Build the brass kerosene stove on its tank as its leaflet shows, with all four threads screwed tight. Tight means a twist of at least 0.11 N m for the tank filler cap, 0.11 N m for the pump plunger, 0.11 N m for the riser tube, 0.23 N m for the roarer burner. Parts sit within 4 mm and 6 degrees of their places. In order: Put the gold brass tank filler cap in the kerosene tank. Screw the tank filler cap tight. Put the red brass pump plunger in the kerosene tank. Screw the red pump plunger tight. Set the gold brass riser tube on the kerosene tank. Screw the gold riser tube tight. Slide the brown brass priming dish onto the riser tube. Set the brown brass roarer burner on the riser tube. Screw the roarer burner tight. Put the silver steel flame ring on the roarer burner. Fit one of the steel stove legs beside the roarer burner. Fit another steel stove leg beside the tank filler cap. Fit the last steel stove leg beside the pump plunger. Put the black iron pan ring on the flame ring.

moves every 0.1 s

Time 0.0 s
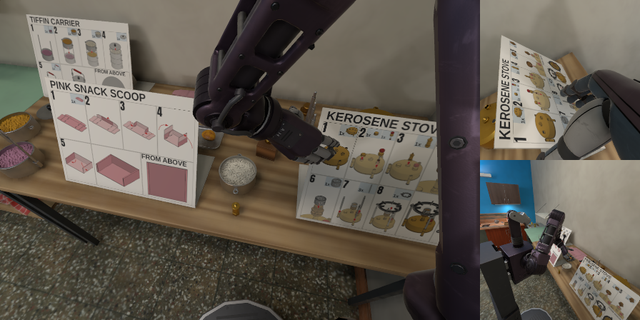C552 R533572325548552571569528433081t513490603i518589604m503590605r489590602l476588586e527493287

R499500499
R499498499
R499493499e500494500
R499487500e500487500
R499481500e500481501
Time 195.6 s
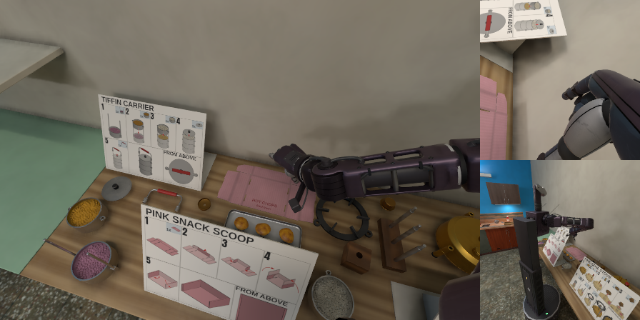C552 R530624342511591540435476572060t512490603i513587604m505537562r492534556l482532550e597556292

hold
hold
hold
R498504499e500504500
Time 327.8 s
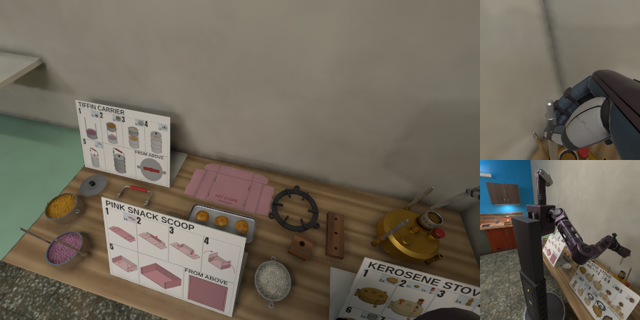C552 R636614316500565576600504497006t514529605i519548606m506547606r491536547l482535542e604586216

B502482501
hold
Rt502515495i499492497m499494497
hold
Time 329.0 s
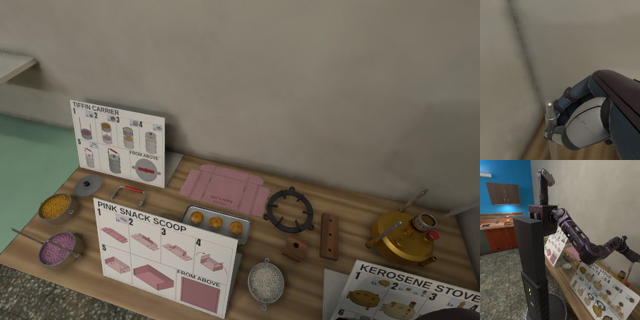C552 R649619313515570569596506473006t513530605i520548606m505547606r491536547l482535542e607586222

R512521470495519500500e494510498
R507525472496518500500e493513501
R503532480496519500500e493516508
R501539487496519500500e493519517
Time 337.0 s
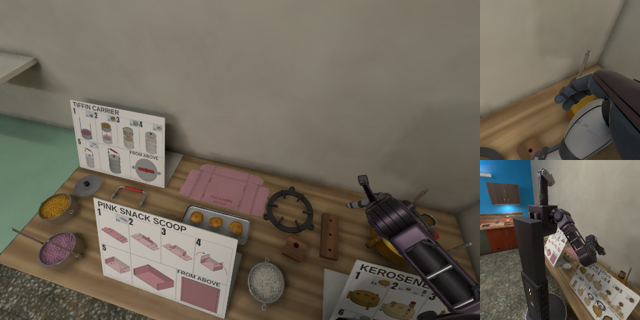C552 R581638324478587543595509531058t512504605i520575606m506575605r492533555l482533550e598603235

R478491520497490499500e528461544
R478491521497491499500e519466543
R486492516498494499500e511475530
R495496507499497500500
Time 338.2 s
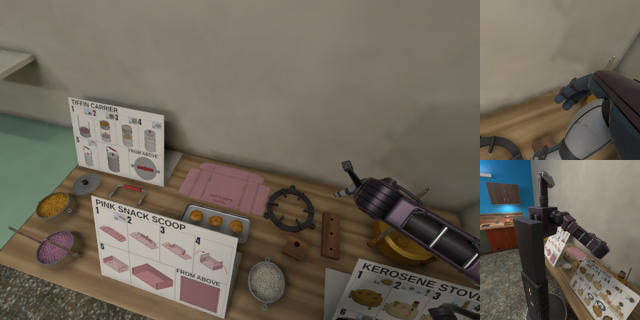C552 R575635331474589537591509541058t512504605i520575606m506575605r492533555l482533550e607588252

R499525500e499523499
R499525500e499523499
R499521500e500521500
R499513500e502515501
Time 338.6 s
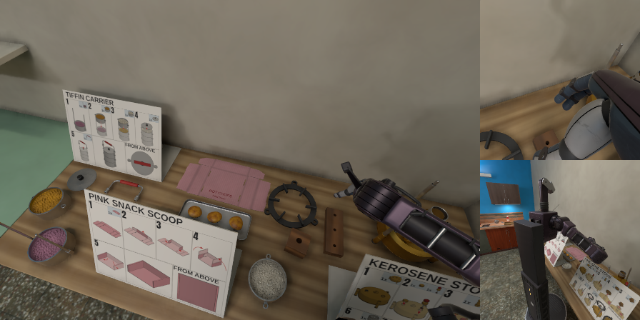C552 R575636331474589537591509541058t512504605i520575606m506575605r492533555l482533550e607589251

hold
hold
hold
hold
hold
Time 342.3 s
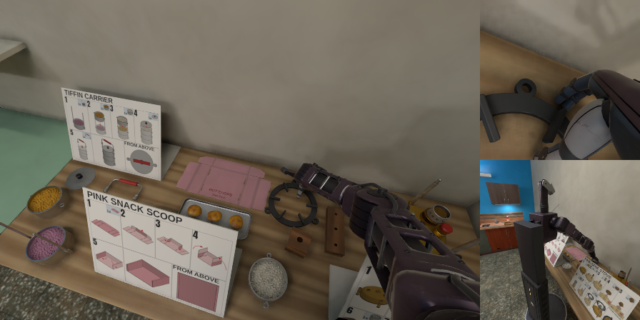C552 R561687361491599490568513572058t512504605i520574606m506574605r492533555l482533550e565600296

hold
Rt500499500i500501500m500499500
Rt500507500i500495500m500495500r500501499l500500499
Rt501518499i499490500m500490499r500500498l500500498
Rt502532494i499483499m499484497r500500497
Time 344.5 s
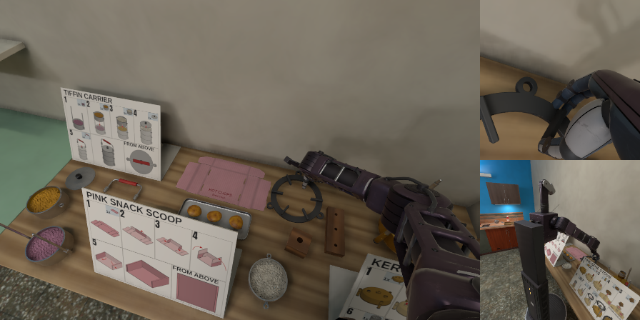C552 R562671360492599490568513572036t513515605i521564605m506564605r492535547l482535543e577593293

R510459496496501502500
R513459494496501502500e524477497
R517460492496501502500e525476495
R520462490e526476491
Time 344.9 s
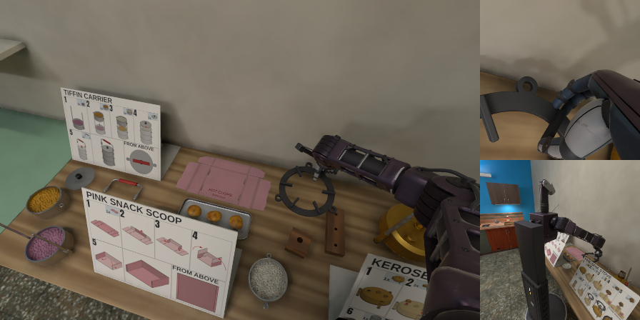C552 R568655358490599487569516571036t513515605i521564605m506564605r491536547l482535543e587584291

R524464489497501502500
R526467488497501502500
R529469487497501502500
R530472487497501502500
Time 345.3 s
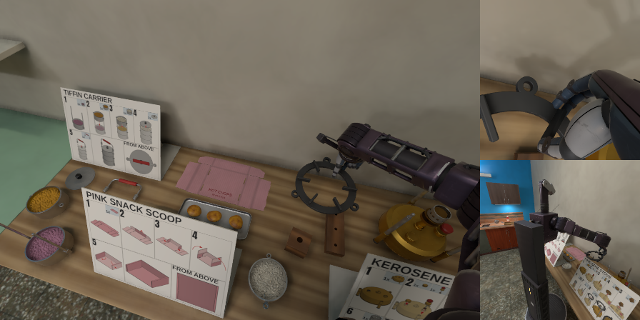C552 R579643353489598485569518570036t513515605i521564605m506564605r491536547l482535543e597576286

R531475486497501502500
R532475486497501502500
R532476486497501502500
R532476485
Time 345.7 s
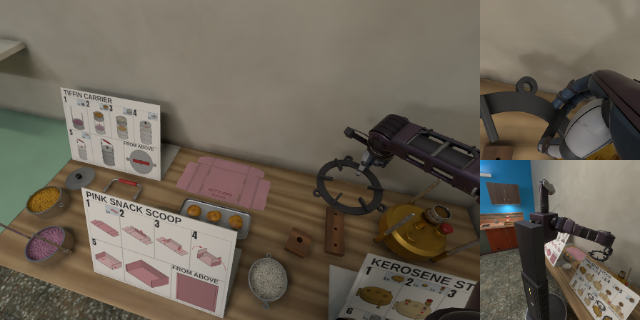C552 R593634348488598483570521568036t513515605i521564605m506564605r491536547l482535543e604570278

R533477485498501502500
R533478484
R534480484498501501500
R535480484499502501500
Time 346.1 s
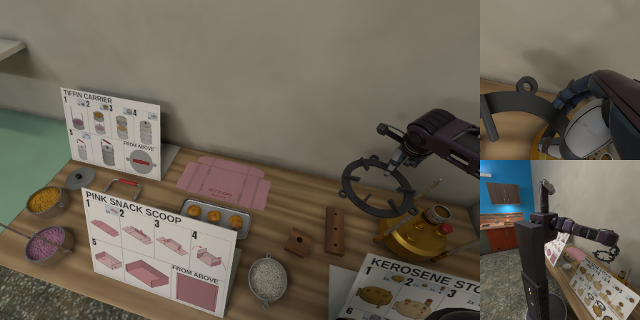C552 R607627342487597482571522567036t513515605i521564605m506564605r491536547l482535543e610564270

R535482484499502502500
R535483484
R536484483498501502500
R536485483498502502500
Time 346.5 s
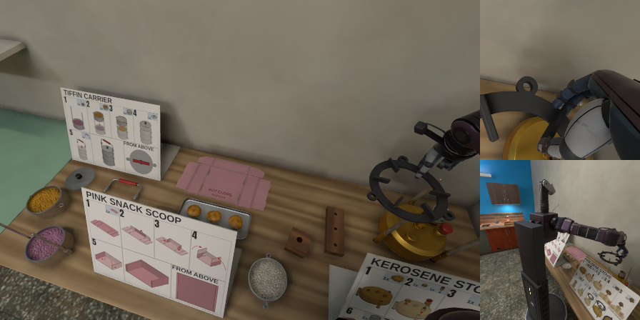C552 R622621336485597482572523566036t513515605i521564605m506564605r491536547l482535543e613559262

R536487482
R535489482499502501500
R534492481500502501500
R531496481500502501500
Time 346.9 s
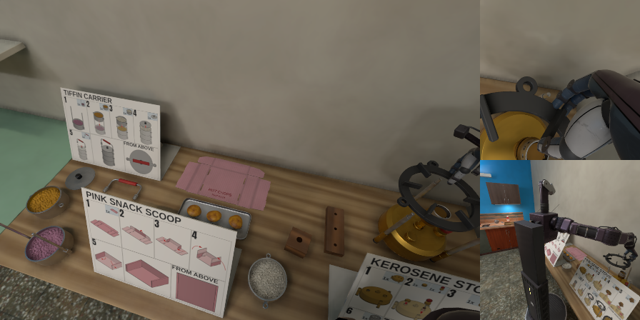C552 R637619329484597483573523564036t514515605i521564605m506564605r491536547l482535543e615556256

R527501481
R522506482500501501500
R518512484500502501500
R513515487
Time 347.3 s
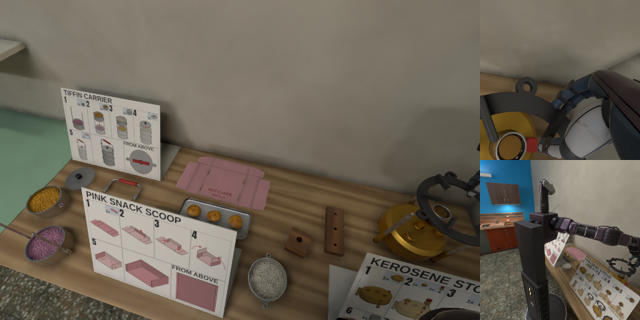C552 R647623323484597484575523563036t513515605i521564605m506564605r491536547l482535543e615554253

R507515491
R502512495500500501500
R499507498t505538485r500501500
R498501498
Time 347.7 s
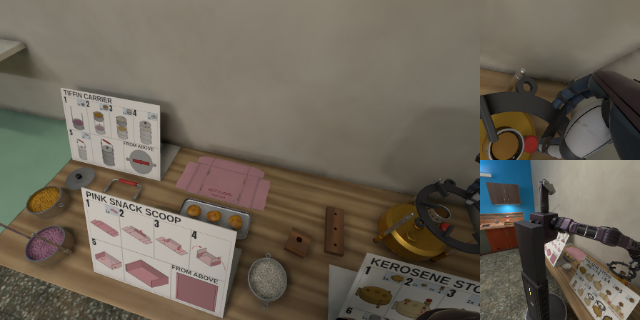C552 R648629321484598486575522563036t514515605i521564605m506564605r491536547l482535543e615555253

hold
hold
hold
hold
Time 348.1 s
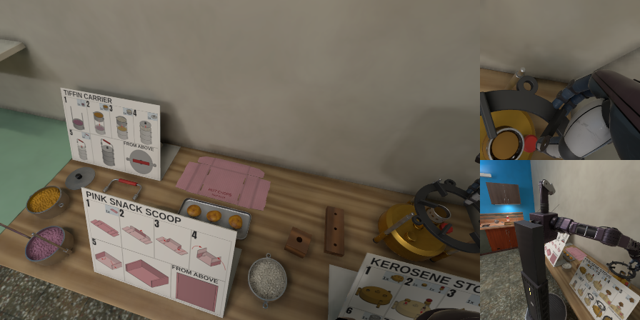C552 R648629321484598485575522563036t515515605i521564605m506564605r491536547l482535543e615555253

R497497498
hold
Rt502538484
hold
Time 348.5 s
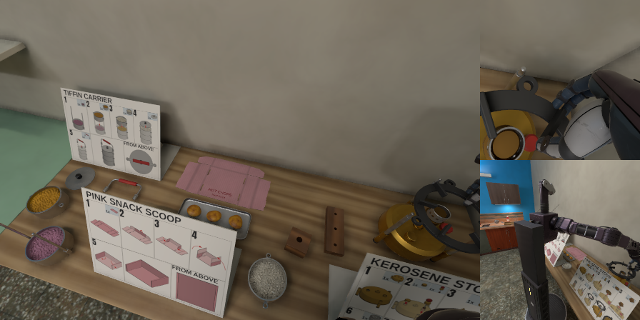C552 R648629321484598485575522563036t515515605i521564605m506564605r491536547l482535543e615555253

R498496499
hold
hold
hold
hold
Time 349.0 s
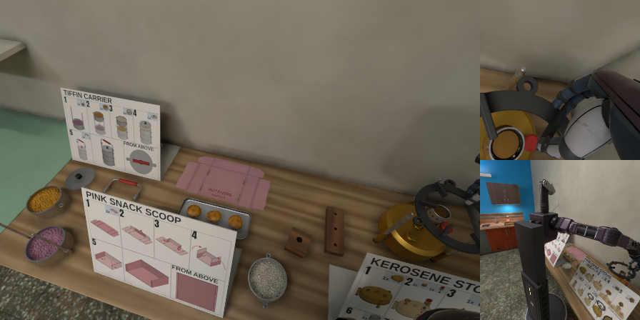C552 R648628321484598485575522563036t515515605i521564605m506564605r491536547l482535543e615555253

hold
R499498504498500502500
R501499509497500502500
R502500513497499502500t502538485m499478492
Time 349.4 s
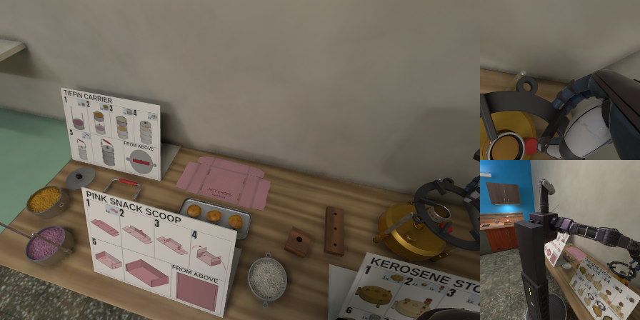C552 R649629324483597484574524562036t514515605i521564605m506564605r491536547l482535543e615557256

R503500513496499501500
R503500513496499501500
R502500512497499501500
R500501508498499501500
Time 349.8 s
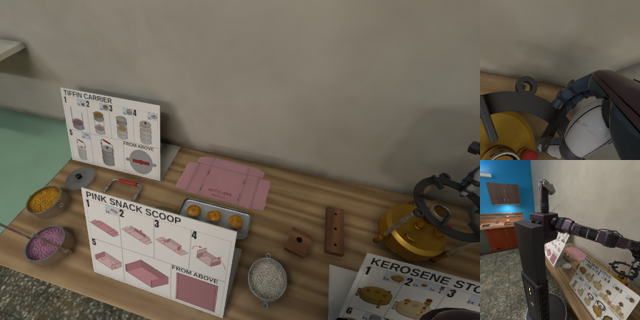C552 R651631329483596480573526563036t514515605i521564605m507564605r491536547l482535543e612562263

R499502503498500501500
hold
hold
R498496498
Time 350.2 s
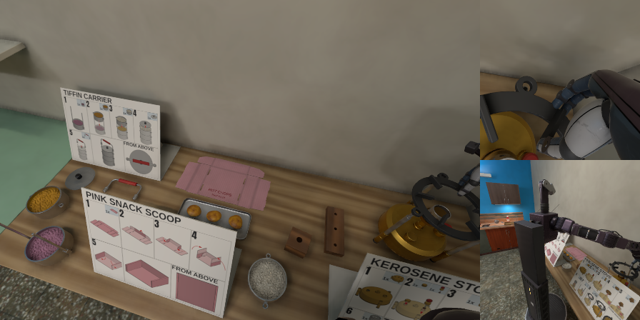C552 R651632330483596479573527562036t514515605i521564605m507564605r491536547l482535543e611564266

hold
hold
R498498499498501501500
R498500499497502500500
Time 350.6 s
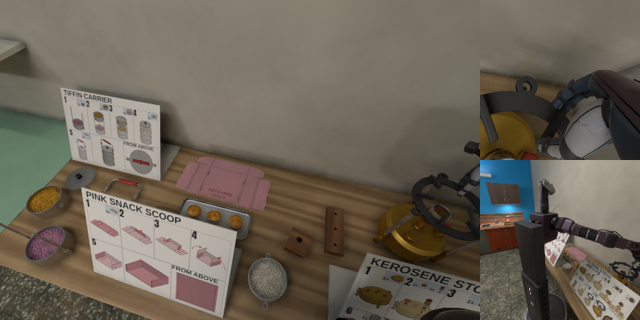C552 R651632330483596479574527562036t514515605i521564605m507564605r491536547l482535543e611564266

R498501499
R498502499e497500506
R498502498e497500506
R498500498
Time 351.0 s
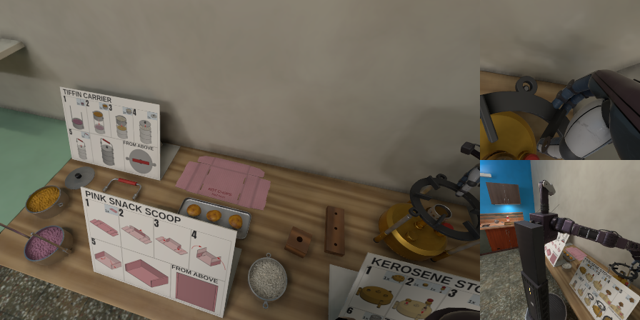C552 R652634330483596478575527561036t514515605i521564605m507564605r491536547l482535543e610564268

hold
R497498498
hold
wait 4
R497496497
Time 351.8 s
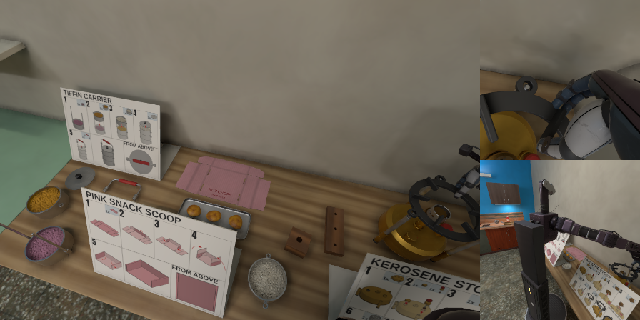C552 R651635330483596478575527561036t514515605i521564605m507564605r491536547l482535543e610565268

hold
hold
hold
hold
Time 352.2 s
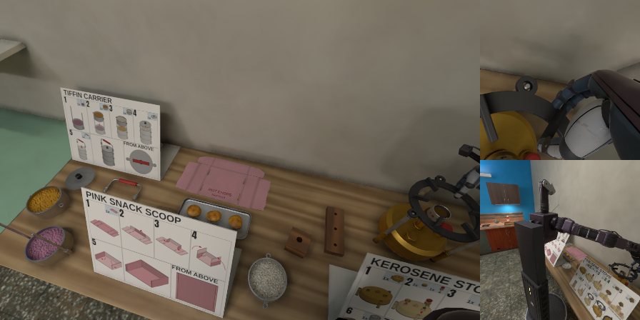C552 R651635329483596478575527561036t514515605i521564605m507564605r491536547l482535543e610564268

R498498499
R498500499498500500500
R497502499
R497502498498499500500
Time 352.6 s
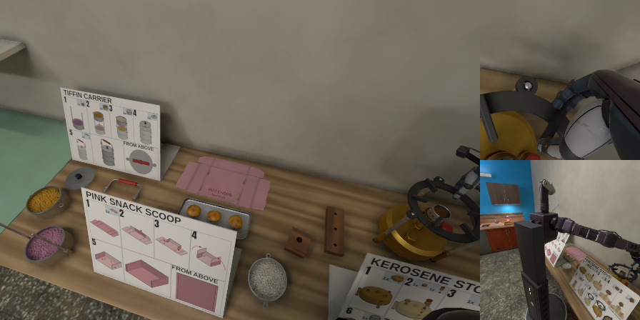C552 R651637330484596477575527561036t514515605i521564605m507564605r491536547l482535543e610565269

R497501498499499500500
R498501498
R498499498499500500500
hold
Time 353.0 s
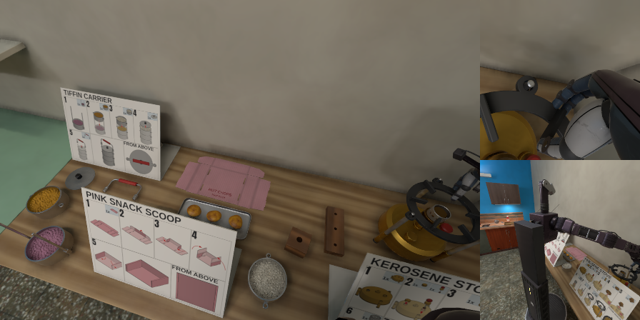C552 R652638330486596477575526561036t514515605i521564605m507564605r491536547l482535543e609566269

hold
R497499498500500500500t503530491i497486497m498483494
Rt501511498i499495499m499494498
Rt500499500i500501500m500501500
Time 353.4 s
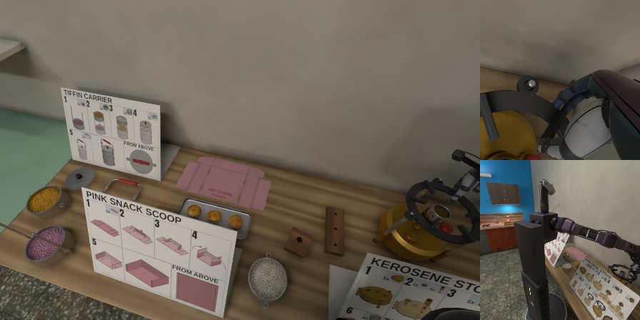C552 R652638329487597478575524561038t514514605i520565605m506564605r491536547l482535543e610566269

Rt500497500i501503500m501504500
Rt500495499i501505500m501505500
Rt499488499i500512500m500513500r500498502l500498502
Rt499491499m499509500r500499502l500499502
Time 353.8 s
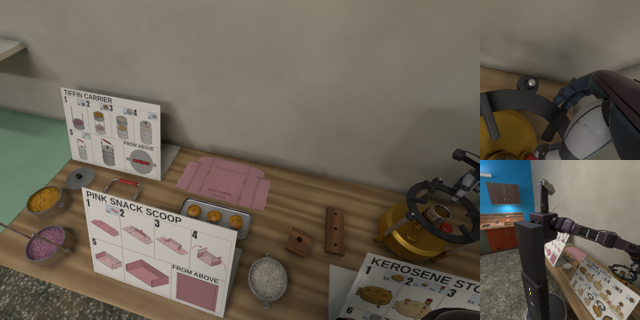C552 R652638329486596477575525561055t513506604i521574605m507574605r491535548l482534544e610566269

Rt499496500i499504500m499503500r500498506l500498505
Rt499501500i499497500m499497500r500499504l500499503
Rl500500501
Rt500502500r500500502l501500501
hold
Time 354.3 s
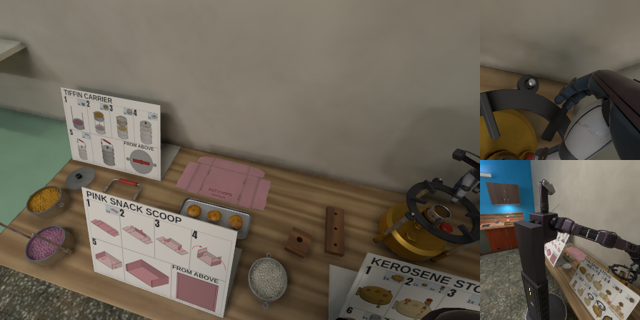C552 R652638329486596477575526561055t512505604i520573605m506573605r491534553l482533547e610566269

Rr500500502
Rr500500502l500500501
Rl500500501
R499499500l500500501
R500500501l500500501
hold
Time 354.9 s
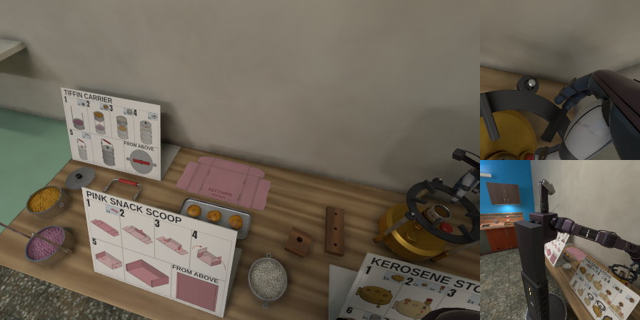C552 R652638330486596477575526561054t513506604i520573605m506573605r492534555l482533549e610566270

hold
hold
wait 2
Re499508499
hold
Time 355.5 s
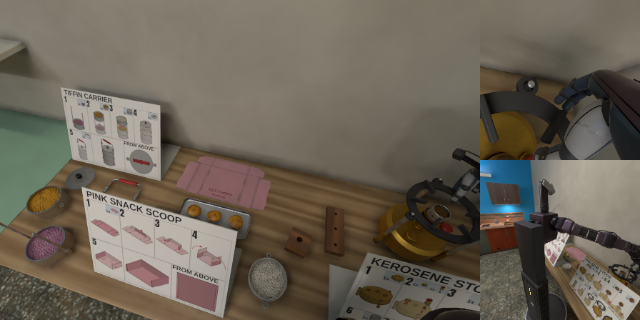C552 R652638330486596477575526561054t513506604i520573605m506573605r492534555l482533550e609567270

Re498511497
Re498512499
Re497513498
Re497511499
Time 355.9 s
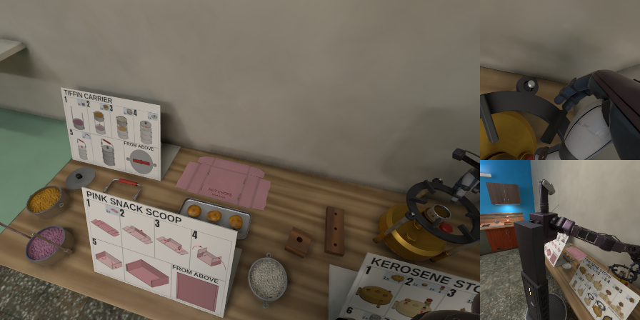C552 R652638330486596477575526561054t513506604i520573605m506573605r492534555l482533550e609572268

Re496513499
Re496513500
Re495513500
Re495513501
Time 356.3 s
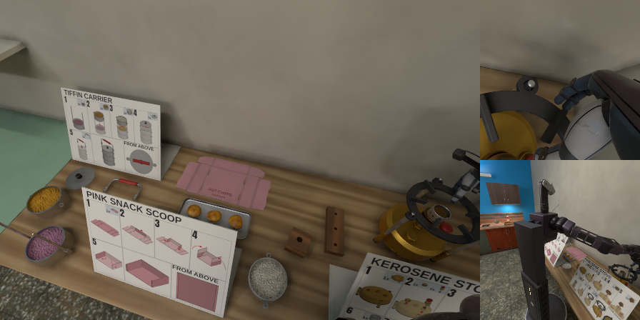C552 R652638330486596477575526561054t513506604i520573605m506573605r492534555l482533550e608576268

Re494514502
R499495499e495510501
R499486499e499502499
R498479498502500498500
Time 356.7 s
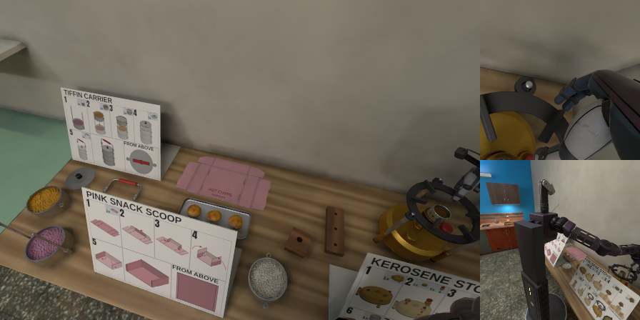C552 R652636330486596477575526561054t513506604i520573605m506573605r492534555l482533550e606580267

R496474495505500494500
R493474492508500490500
R491475492510500489500
R489478493511500490500e513475467
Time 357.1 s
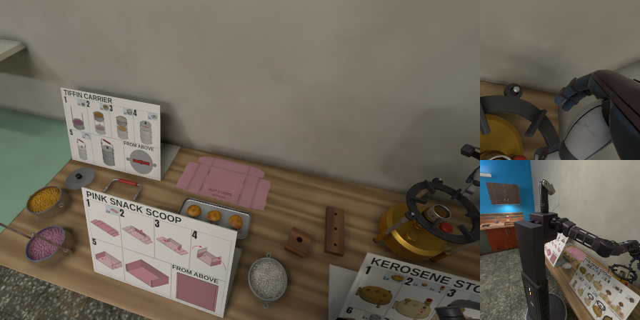C552 R651626328498599487577510563054t513506604i520573605m506573605r492534555l482533550e613573254

R487481494511499490500e508486471
R485481492511499489500e502505468
R484482488512499488500e496522466
R484484485512500487500
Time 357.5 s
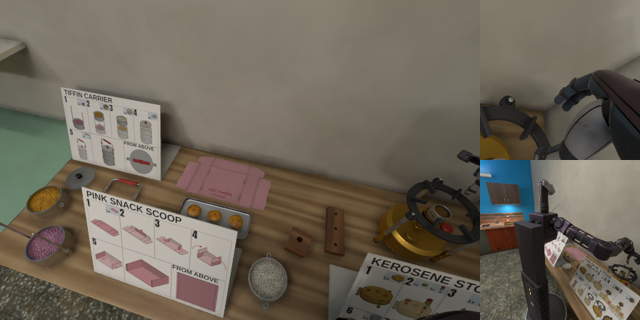C552 R646618326514599504576487564054t513506604i520573605m506573605r492534555l482533550e614573241

R482488483512500486500
R480492483512500486500
R478495482513500486500
R476497481513500487500
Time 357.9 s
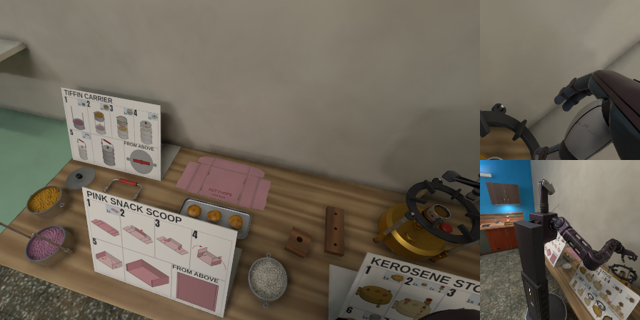C552 R639613319533592522571461559054t513506604i520573605m506573605r492534555l482533550e609585228

R476497481512500487500
R476498482512500486500
R476499483512500487500
R477499484512500488500
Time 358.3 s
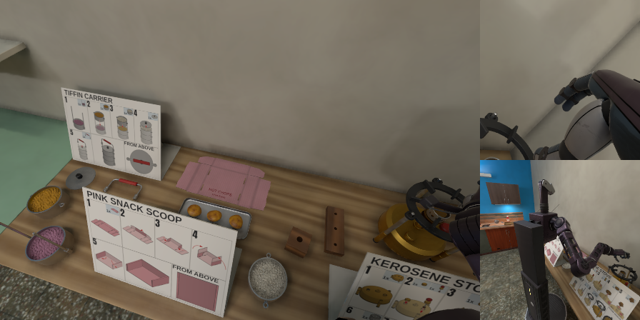C552 R630611312549579537561439550054t513506604i520573605m506573605r492534555l482533550e598597216

R483500489508500491500
R491501495
R497502500
R499502502500500500500
